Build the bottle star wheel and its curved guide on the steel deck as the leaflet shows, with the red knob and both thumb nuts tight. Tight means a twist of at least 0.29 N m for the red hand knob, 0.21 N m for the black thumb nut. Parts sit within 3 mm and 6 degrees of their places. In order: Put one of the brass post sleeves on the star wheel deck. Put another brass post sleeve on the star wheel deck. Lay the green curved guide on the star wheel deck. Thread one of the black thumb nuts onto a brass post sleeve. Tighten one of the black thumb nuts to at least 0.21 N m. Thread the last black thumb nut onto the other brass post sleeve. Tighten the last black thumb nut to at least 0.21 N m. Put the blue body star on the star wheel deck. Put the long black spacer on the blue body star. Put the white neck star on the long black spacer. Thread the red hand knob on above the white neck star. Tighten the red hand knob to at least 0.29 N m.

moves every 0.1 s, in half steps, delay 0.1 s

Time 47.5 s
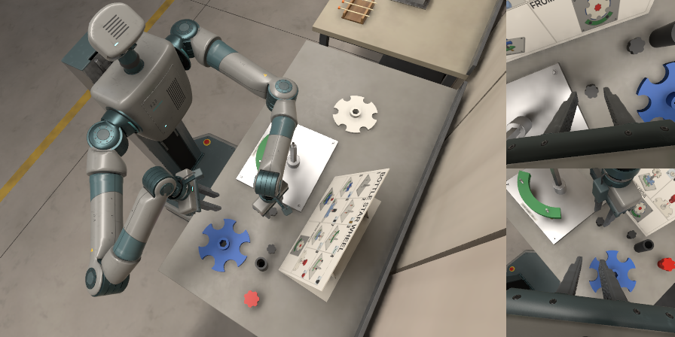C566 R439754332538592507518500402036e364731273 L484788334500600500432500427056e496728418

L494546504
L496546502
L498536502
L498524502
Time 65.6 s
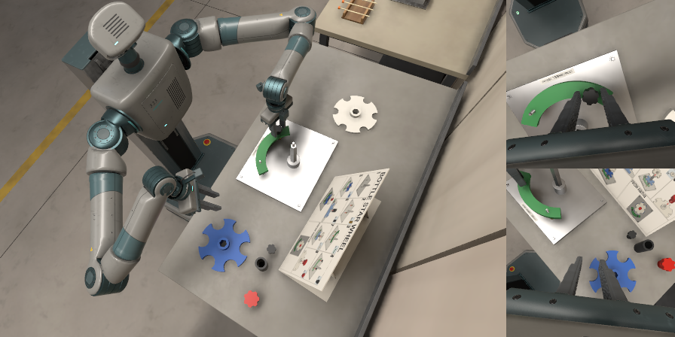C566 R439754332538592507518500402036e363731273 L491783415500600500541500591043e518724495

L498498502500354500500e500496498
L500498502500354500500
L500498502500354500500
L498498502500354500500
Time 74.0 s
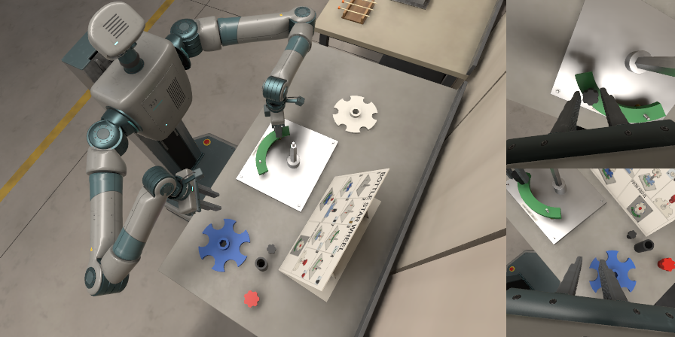C566 R439754332538592507518500402036e363732273 L491784415499600500525500403042e517724496

L498498500500430500476
L498498500500464500500
L500498500500482500500
hold
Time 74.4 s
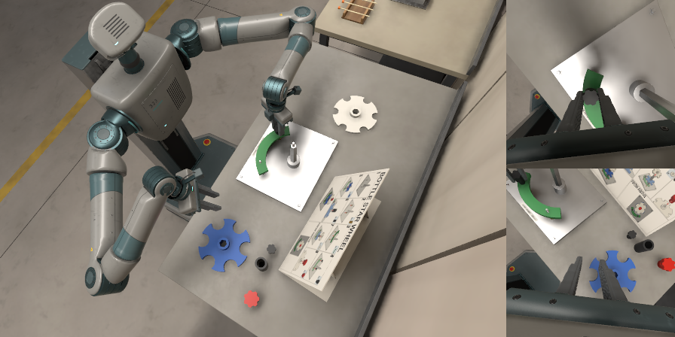C566 R439754332538592507518500402036e363732273 L491784415499600501561501421030e518725495

hold
hold
hold
L500498500500548500500
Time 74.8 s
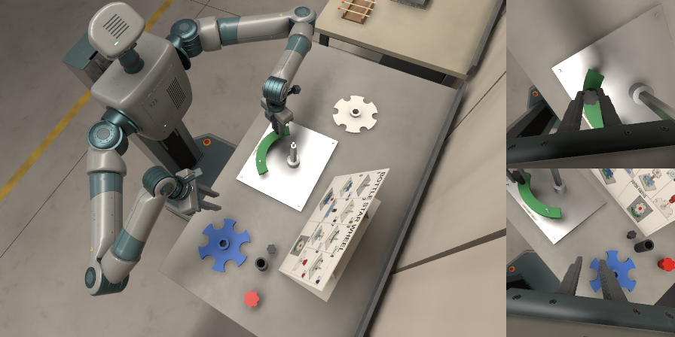C566 R439754332538592507518500402036e363732273 L491784415499600501563501423030e518725495

L500500500498594500500
L500500500498630500500
L500500500498642500500e500496500
L500500500498646500500
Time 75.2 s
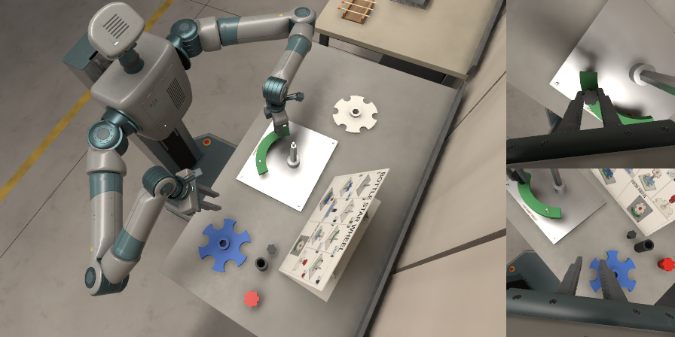C566 R439754332538592507518500402036e363732273 L491784415500600501509501400030e518725495

L498500500498646500500
L498500500498648502500
L498500500498648502500
L498500502498648502500
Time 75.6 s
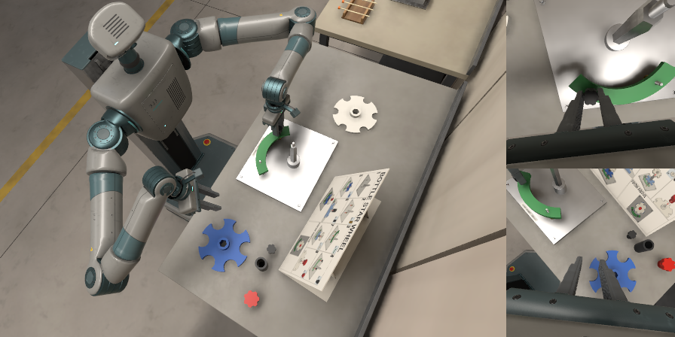C566 R439754332538592507518500402036e363732273 L491784415500600501432501426030e518724495

L500500502498646502500e500498506
L500500502500646502500
L500498502500646502500
L500498502500646502500
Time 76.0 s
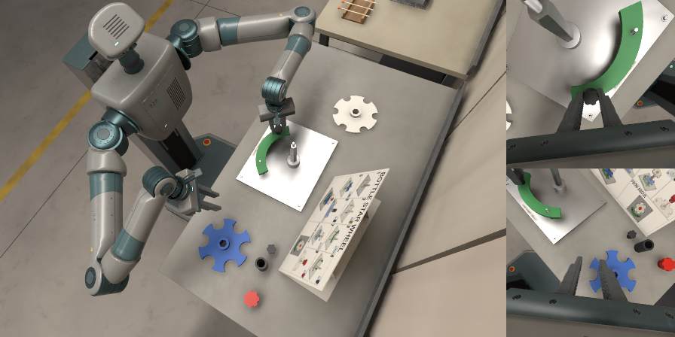C566 R439754332538592507518500402036e363732273 L491784415501600500400501501030e518724495

L500498502500646504500
L500498502500644504500
L500498502500644502500e500496502
L500498502500646502500
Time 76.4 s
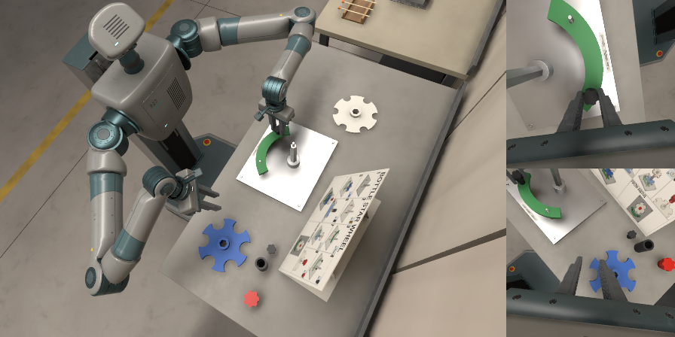C566 R439754332538592507518500402036e364732273 L491784415500600500433500574030e518725495

L500498502500646500500
L500498502500646500500
L500498502500646500500
L500498502500646500500
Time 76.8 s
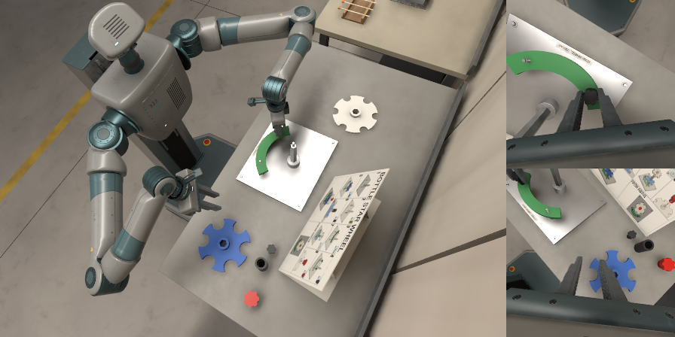C566 R439754332538592507518500402036e363732273 L491784415500600500509500600030e517725496

L500498500500646500500e500498496
L500498500500646500500
L500498500500646500500
L500498500500646500500
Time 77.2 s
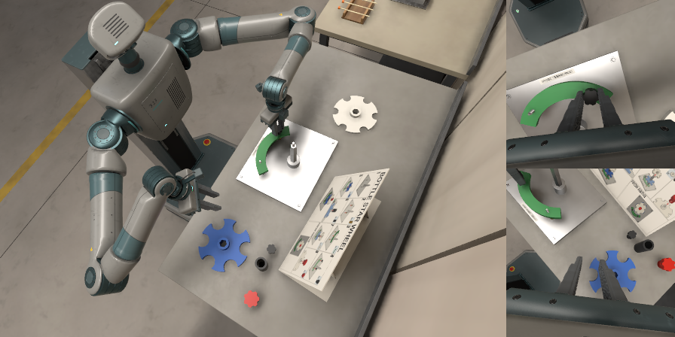C566 R439754332538592507518500402036e363731273 L491784415500600500580500560030e517724495

L500498500500640500500
L500498500500608500500e500498496
L500498500500570500513
hold
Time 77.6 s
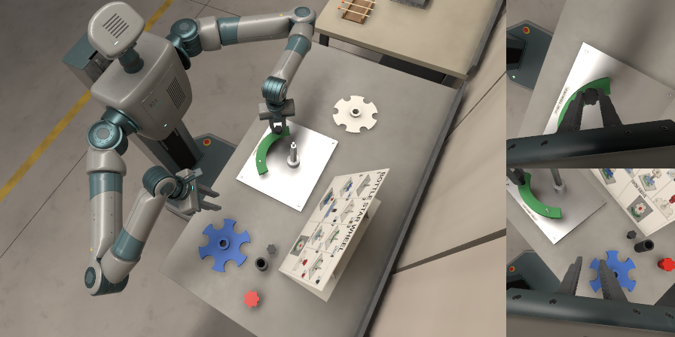C566 R439754332538592507518500402036e363731273 L491784415500600500600500499038e517724495

hold
hold
L498500502500494500500
L498500502500456500500
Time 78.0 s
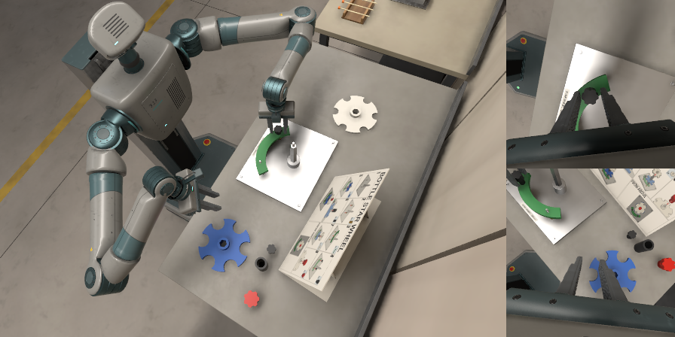C566 R439754332538592507518500402036e363731273 L491784415500600500600500494043e518724495

L498500502500412500500
L498498502500378500500e500496498
L498498502500364500500
L500498502500358500500
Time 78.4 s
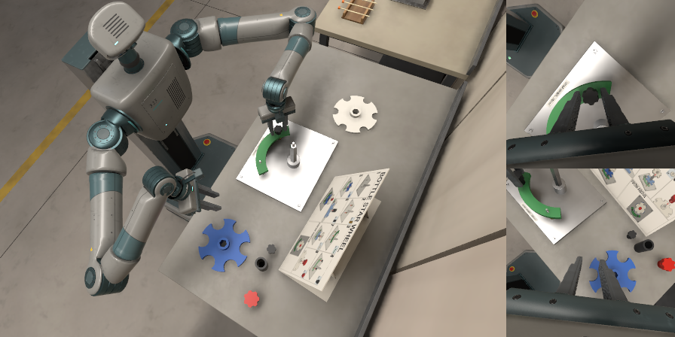C566 R439754332538592507518500402036e363732273 L491784415500600500587500549043e518724495

L500498502500358500500
L500498502500356500500
L498498502500356500500
L498498502500356500500e500500500
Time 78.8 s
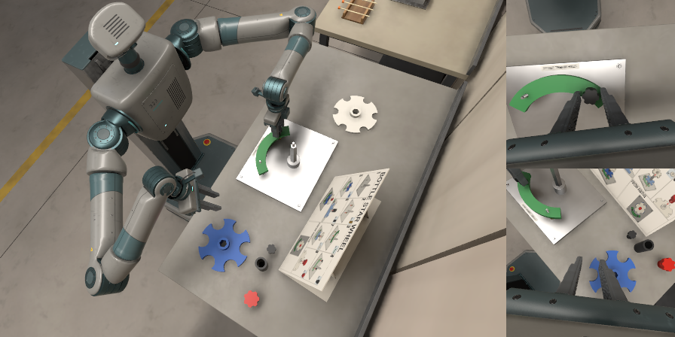C566 R439754332538592507518500402036e363732273 L492784415500600500524500597043e518725495

L498498502500358500500
L498498502500358500500
L498500502500358500500
L498500502500356500500e500500500
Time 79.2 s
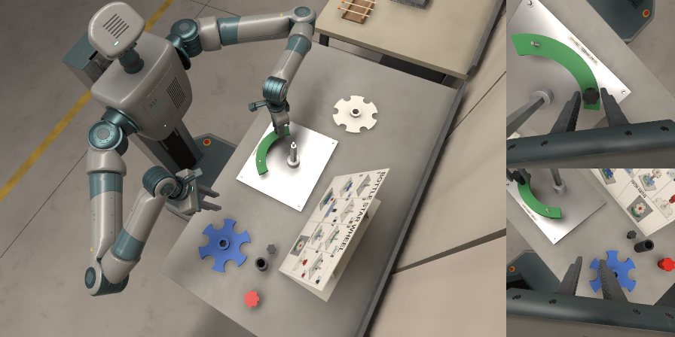C566 R439754332538592507518500402036e363731273 L491784415500600500446500584043e517725495

L500498502500356500500
L500498502500356500500
L500498502502358500500
L498498502502358500500
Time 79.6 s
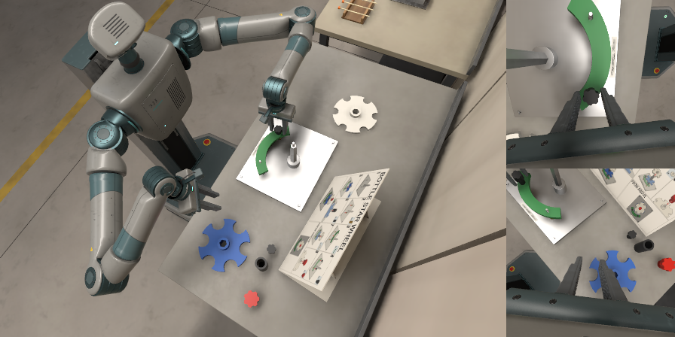C566 R439754332538592507518500402036e363731273 L491784415499600500400499508043e517725496

L498498500502358500500e500500494
L498498500500356498500
L498498502500356498500
L498498502500356498500
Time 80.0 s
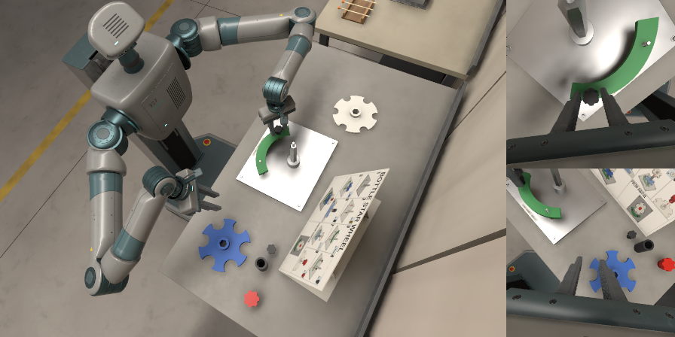C566 R439754332538592507518500402036e363731273 L491784415499600500419500441043e517725495

L500498502500358500500e500496500
L500500502500358500500
L500500502500358500500
L498498502502356500500
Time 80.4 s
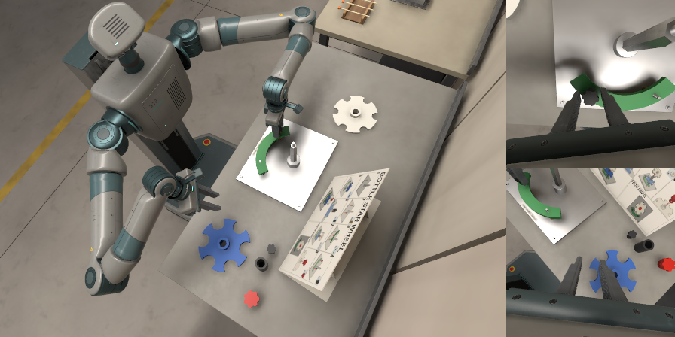C566 R439754332538592507518500402036e363732273 L491784415499600500498500400043e517725496

L498498502502362500500
L498498502502394500500
L498498502500430498476
L498498502500464498500
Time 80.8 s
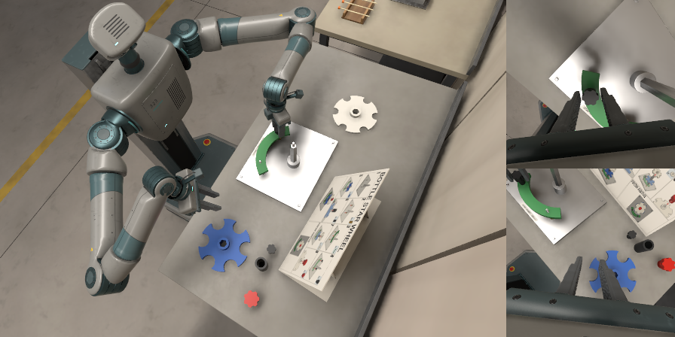C566 R439754332538592507518500402036e363732273 L491784415499600500550501413043e517725495

L498498502500482500500
hold
hold
L500498500500500500500
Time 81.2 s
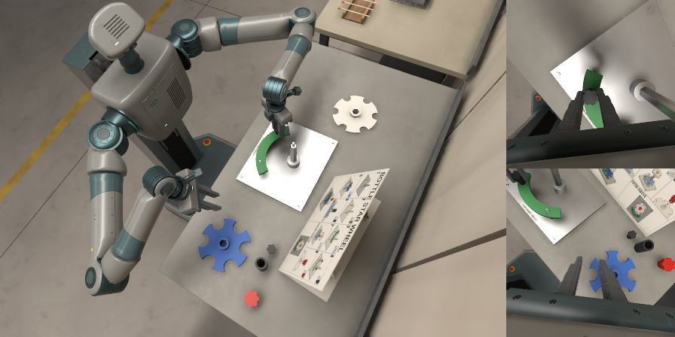C566 R439754332538592507518500402036e363732273 L491784415499600501557501418030e517725495

hold
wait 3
L500500500500544500500
L500500500500588500500e500498498
L500500500498622500500
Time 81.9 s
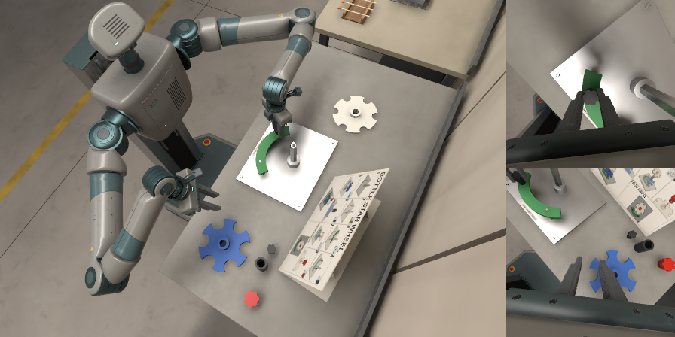C566 R439754332538592507518500402036e363732273 L491784415500600501532501405030e517725495

L498500500498634500500
L498500500498638500500
L498500500498638502500
L498500500498638502500e500496500
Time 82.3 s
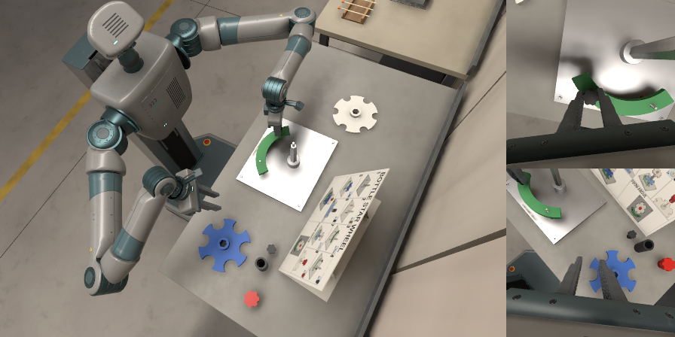C566 R439754332538592507518500402036e363731273 L491784415500600501465501406030e517725495

L498500502498638502500
L498500502498638502500
L500500502500638502500
L500500502500638502500
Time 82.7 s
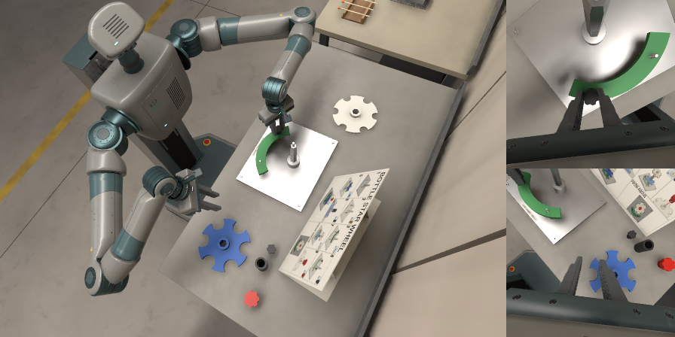C566 R439754332538592507518500402036e363731273 L491784415500600501409501458030e518725495

L500500502500638502500
L500500502500638502500e500500502
L500500502500638502500
L500500502500638502500
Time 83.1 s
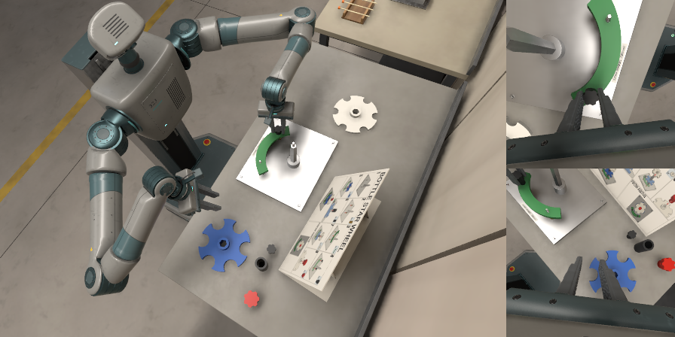C566 R439754332538592507518500402036e363731273 L491784415501600500406501535030e518725495

L500500502500638502500
L500498502502638502500
L500498502502638502500e500498496
L500498502502638502500
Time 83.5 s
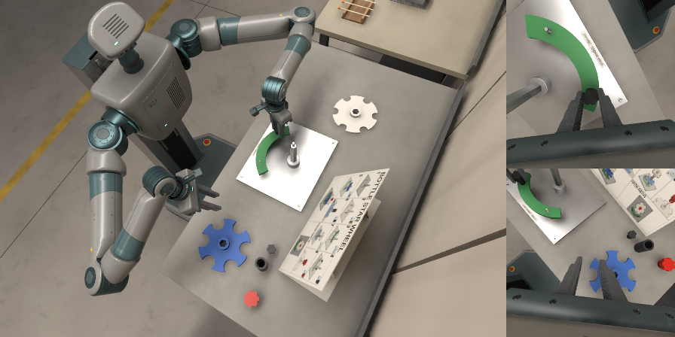C566 R439754332538592507518500402036e363731273 L491784415500600500459500591030e517725496

L500498502502638502500
L500498502502638502500
L500498502502636500500e502496498
L500498502500624500500
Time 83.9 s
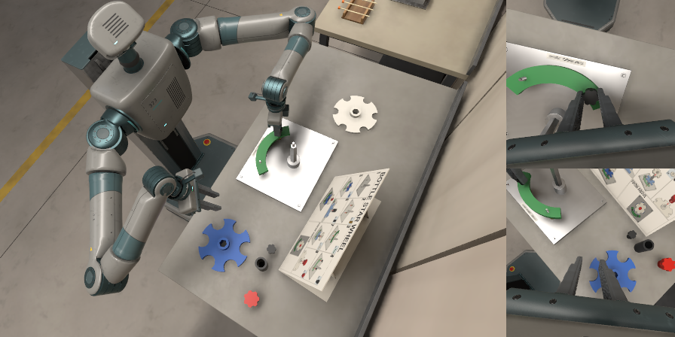C566 R439754332538592507518500402036e363731273 L491784415499600500535500594030e517725496

L500498500500610500500
L500498500500594500500
L500498500500580500500
L500498500500566500500
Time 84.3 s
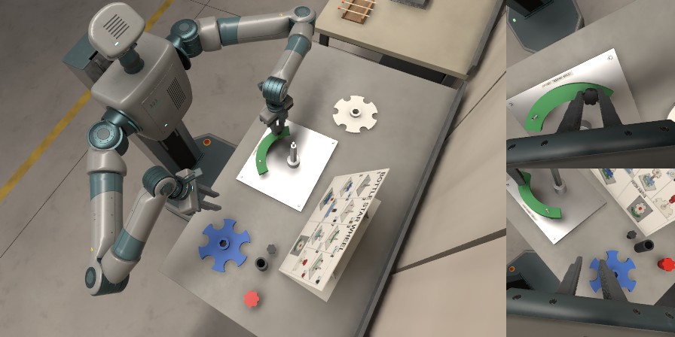C566 R439754332538592507518500402036e364732273 L491784415500600500580500560030e518725495

L500498500500554500500
L500498500500538500500
L500498500500526500500
hold
